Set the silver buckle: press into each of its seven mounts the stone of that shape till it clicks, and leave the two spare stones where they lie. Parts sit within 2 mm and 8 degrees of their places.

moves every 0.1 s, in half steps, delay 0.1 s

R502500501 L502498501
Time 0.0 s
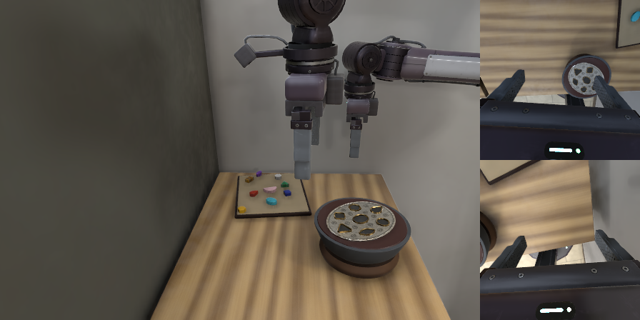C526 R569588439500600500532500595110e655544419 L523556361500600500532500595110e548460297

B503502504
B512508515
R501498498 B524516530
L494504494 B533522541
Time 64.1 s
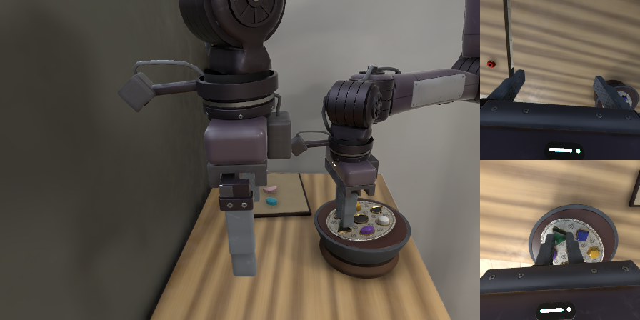C526 R543595372500600500495500600018e621544414 L499556320500600500509500600110e538460263

R502510501
R502506501
R504504502500500500510
R504502502500500500506
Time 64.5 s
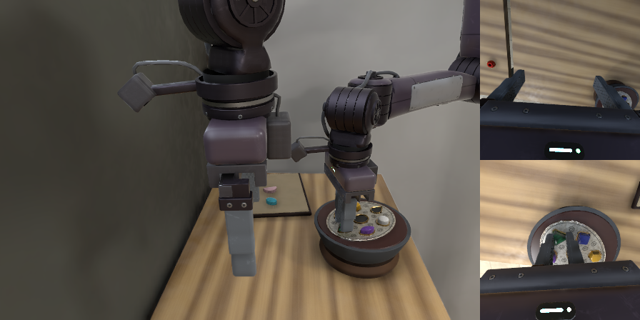C526 R542597372500600500495500600018e620544414 L499556320500600500509500600110e538460263

hold
hold
hold
hold
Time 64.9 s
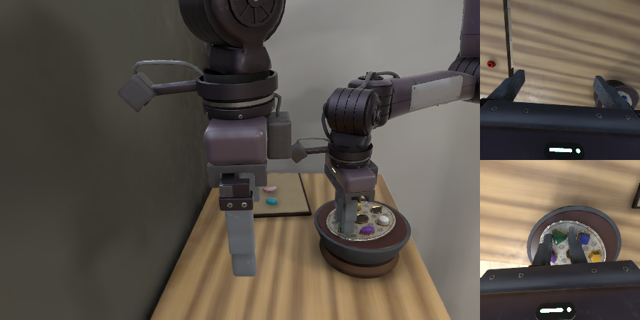C526 R543597372500600500495500600024e620544414 L499556320500600500509500600110e538460263

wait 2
R502490501
R502482501
R503484499
R503492499
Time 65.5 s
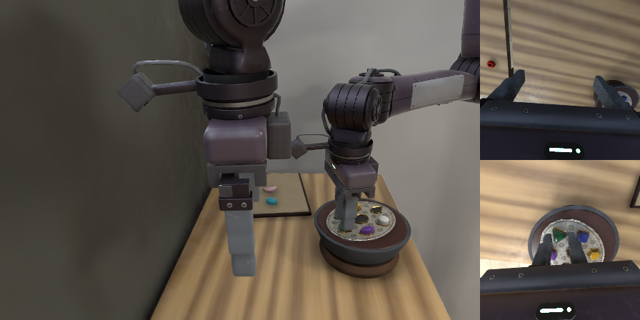C526 R543594371500600500495500600024e621544413 L499556320500600500509500600110e538460263

R503498499
hold
R502498501500500500476
hold
hold
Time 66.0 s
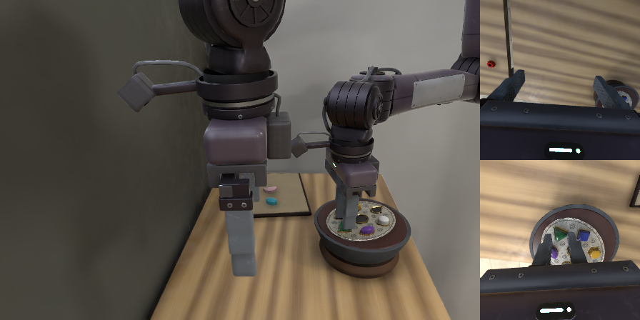C526 R543594371501600501495500600024e621544413 L499556320500600500509500600110e538460263

hold
hold
hold
R501502503
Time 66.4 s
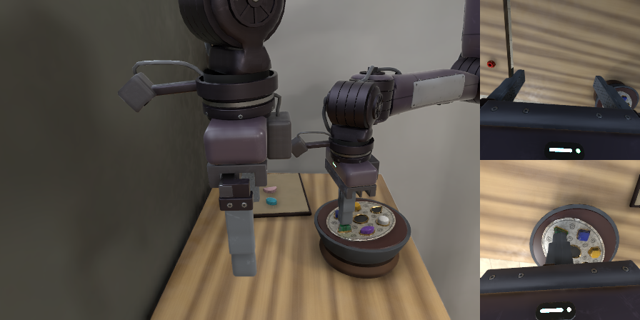C526 R543594371501600501495500600000e621544413 L499556320500600500509500600110e538460263

R502506501
R502510501
R504512502
R503520504
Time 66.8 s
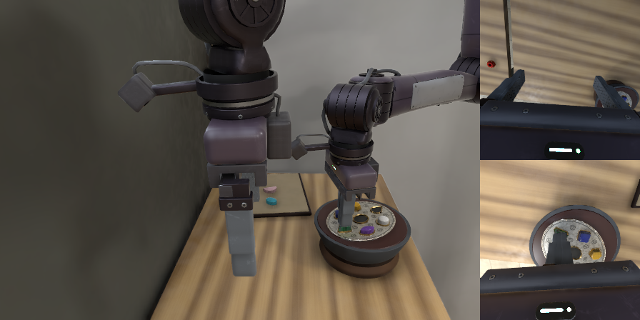C526 R542595371500600501495500600000e620544414 L499556320500600500509500600110e538460263

R503528504
R503532504
hold
R503524504
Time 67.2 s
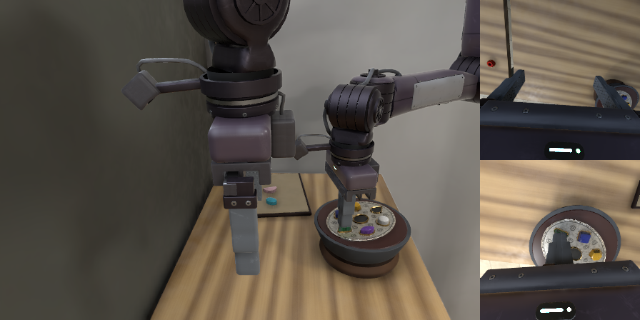C526 R542595371499600500495500600000e620544414 L500556320500600500509500600110e538460264

R503512504
R503502504
R504494502
R504490502499500502526
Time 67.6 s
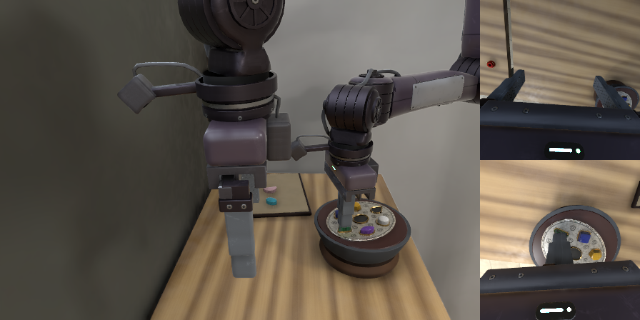C526 R542595371501600501495499600000e620544413 L499557320500600500509500600110e538461264

hold
hold
hold
hold
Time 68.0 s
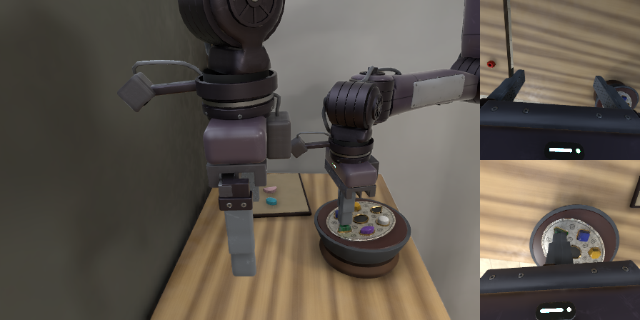C526 R543594371500600500495500600000e621544413 L499556320500600500509500600110e538460263

hold
R501500503
hold
hold
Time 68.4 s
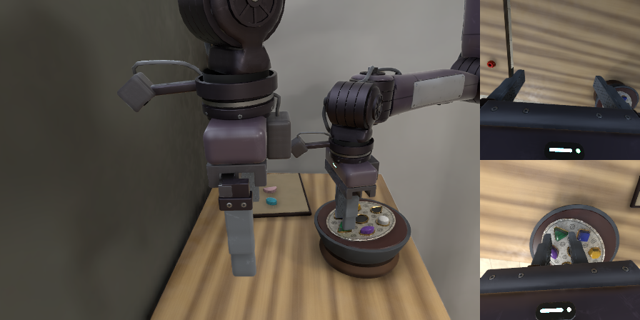C526 R542594371500600500495500600026e621544413 L499556320500600500509500600110e538460264

hold
R501484503
R497472510
R482472534500498500500e496500473
R467480557500496500500e489500469
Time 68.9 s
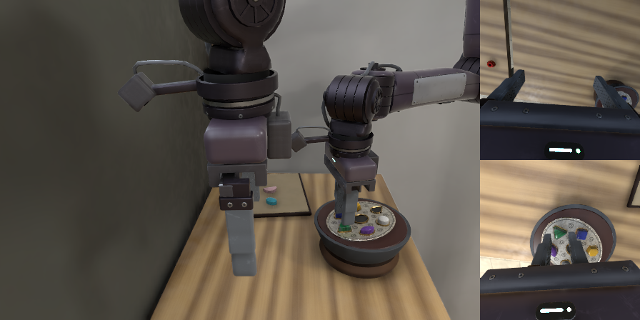C526 R542591372500600500495500600026e621544412 L499556320500600500509500600110e538460263

R456490574500494500500
R449500584499490502500
R447506587496490507500
R448510585494492511500
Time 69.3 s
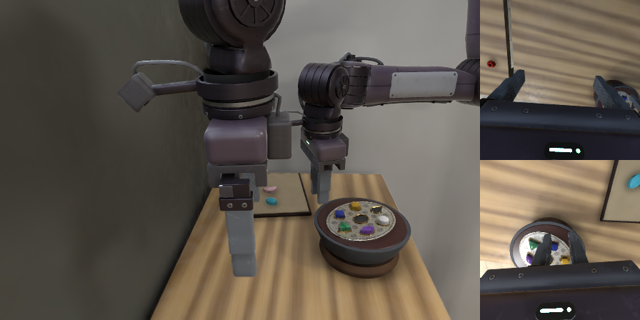C526 R533589387500600500490500599026e618544407 L499556320500600500509500600110e538460264

R449512586495492509500
R449516586500490504500
R449520584504490502500
R448522585504492497500
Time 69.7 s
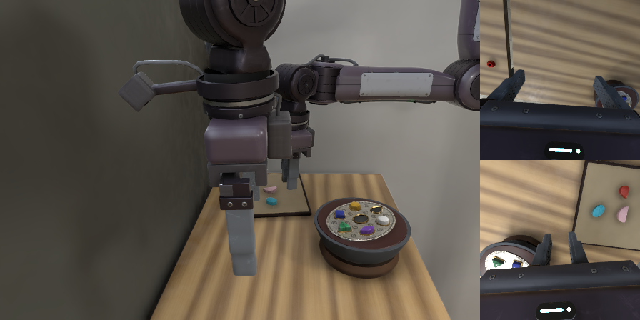C526 R519593408495600497482502598026e608544408 L499556320500600500509500600110e538460263

R450526585506492494500
R452530581506490492500
R456534574505490496500
R464536563501492498500
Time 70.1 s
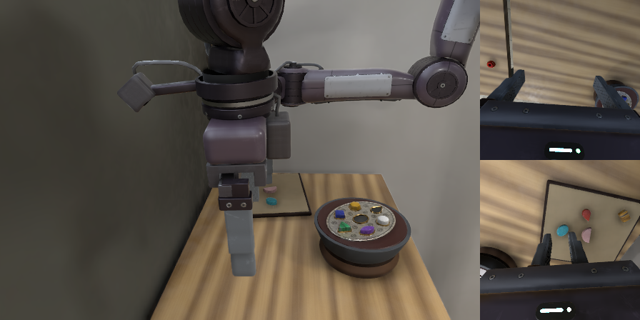C526 R508599426500600500475500597026e594542418 L499556320500600500509500600110e538460263

R477538542500492500500
R488536523501494503500
R497528510
R503520504
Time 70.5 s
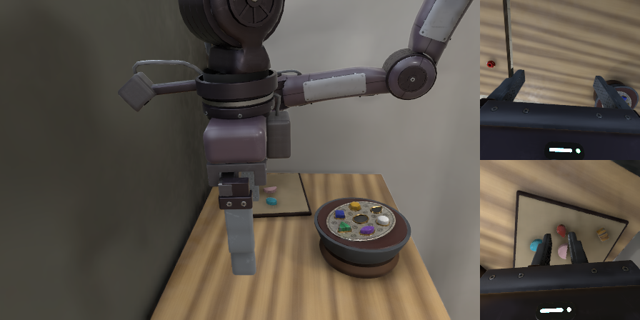C526 R503608434500600500470500595026e589540425 L499556320500600500509500600110e538460263

R503510499500500500500
hold
hold
hold
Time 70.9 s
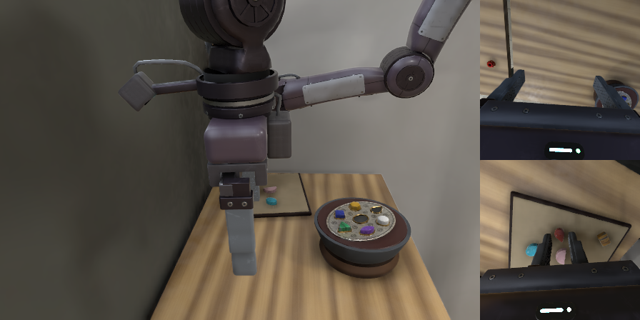C526 R503610434500600500470500595026e589540425 L499556320500600500509500600110e538460263

hold
hold
R502496496
hold
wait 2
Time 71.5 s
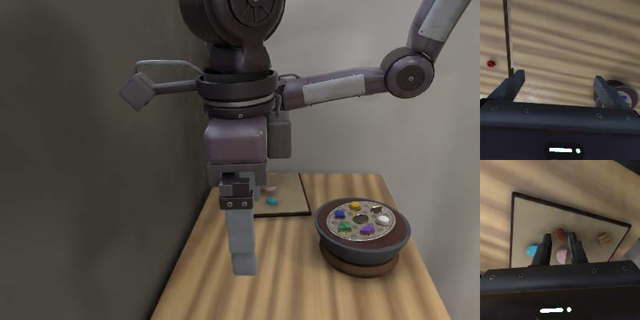C526 R503610434500600500470500595026e589540425 L499556320500600500509500600110e538460263

R502506501
R504512502500498500500
R504514502
R502514501
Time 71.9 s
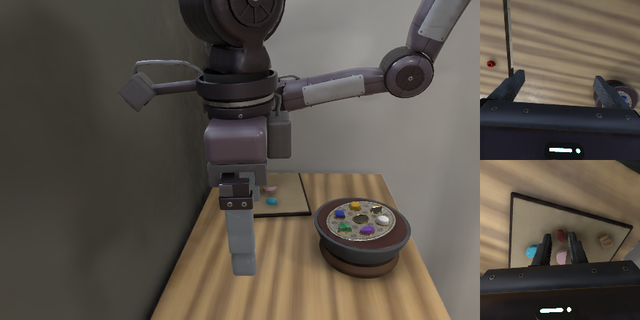C526 R503612434501600500469500595026e589540426 L499556320500600500509500600110e538460263

R501510498
R503506499
hold
hold
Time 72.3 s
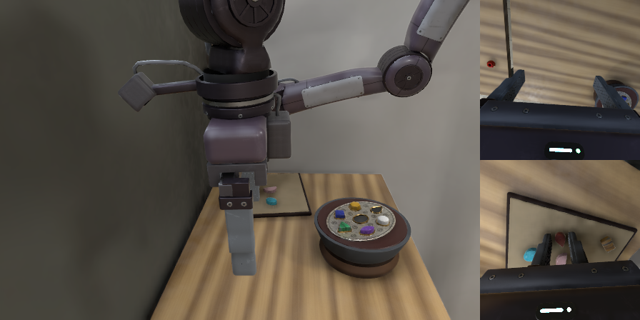C526 R503614434501600500469500595026e589540427 L499556320500600500509500600110e538460263

R503498499499500502474
hold
R503498499500500500500
hold
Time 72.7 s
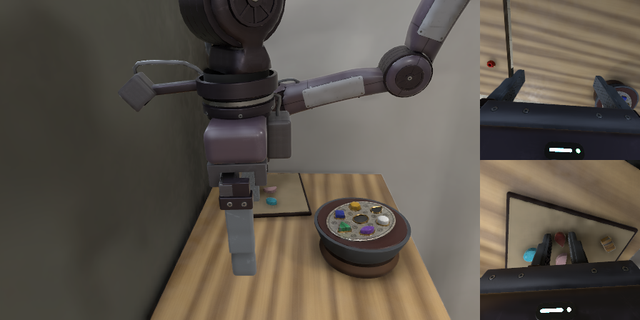C526 R503614434500600500469500595026e589540427 L499556320500600500509500600110e538460263

hold
hold
R502500501
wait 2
R503484499
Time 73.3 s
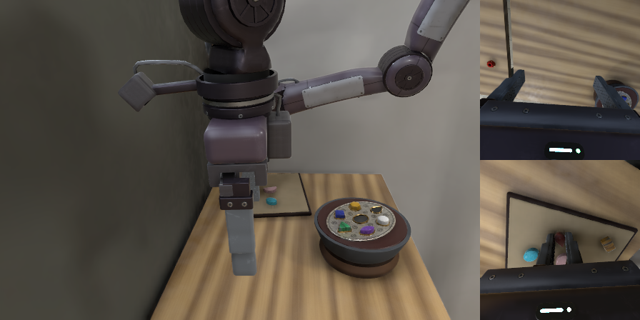C526 R503614434500600500469500595016e589540427 L499556320500600500509500600110e538460263

R506466497
R521448482
R540440467500498500500
R559440452498498504500
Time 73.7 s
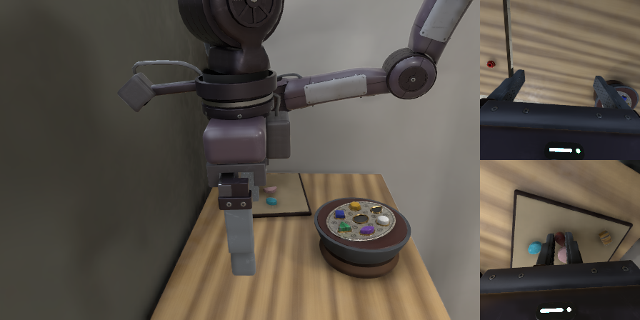C526 R504608433500600500469500595016e592541423 L499556320500600500509500600110e538460263

R572448441497498505500
R579456436495498509500
R580464434493498510500
R582472435494498508500
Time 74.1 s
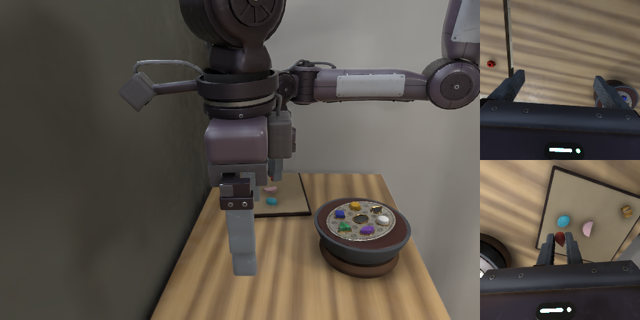C526 R521595419494600497468500595016e613544407 L499556320500600500509500600110e538460263

R583476433494498506500
R584480431495496502500
R584482431497496496500
R582486431501498494500
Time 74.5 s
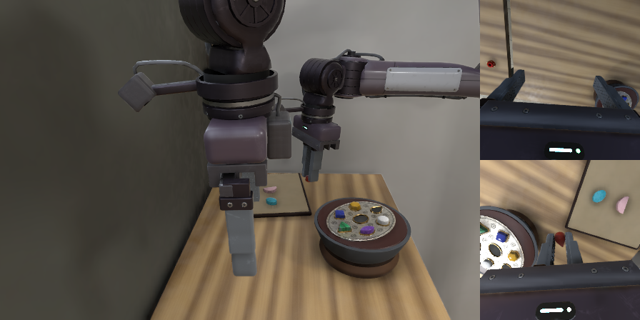C526 R539590404491599494466503594016e632541402 L499556320500600500509500600110e538460264

R581492432505498491500
R579498438507498488500
R570504445508498489500
R553512456506498492500
